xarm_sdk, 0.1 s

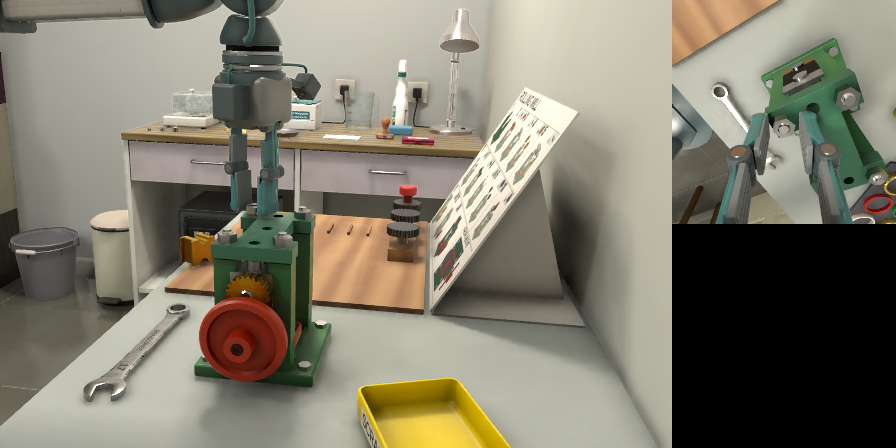R 750 97 164, 0 0 -100, 90 -43 0, 25. Base. Camera 931 -569 336, -13 95 -28, 99 14 3
arm.set_servo_cartesian([750.0, 97.1, 163.6, 179.9, -0.1, 64.5])
arm.set_gripper_position(225)
base.move(0.0, 0.0, 0.0)

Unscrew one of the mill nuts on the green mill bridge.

arm.set_servo_cartesian([750.1, 97.2, 163.4, 179.9, -0.1, 29.7])
